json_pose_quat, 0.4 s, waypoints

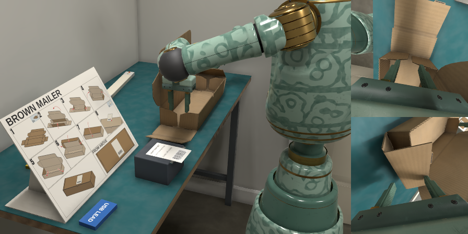R 519 -344 91, 44 64 -64, -9 73 67, 74. L 452 75 83, -2 0 -100, 99 10 -2, 49. Base. Camera -146 1273 688, 41 -80 -43, -89 -46 1
{"right": {"position": [0.519, -0.344, 0.091], "rotation": [0.225, 0.042, 0.904, 0.362], "gripper": 0.074}, "left": {"position": [0.452, 0.075, 0.083], "rotation": [0.008, -0.670, -0.742, 0.006], "gripper": 0.049}, "base": [0.000, 0.000, 0.000]}

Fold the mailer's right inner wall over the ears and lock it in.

{"right": {"position": [0.514, -0.291, 0.091], "rotation": [0.224, 0.041, 0.902, 0.367], "gripper": 0.059}, "left": {"position": [0.450, 0.076, 0.076], "rotation": [0.013, -0.670, -0.742, 0.013], "gripper": 0.048}}
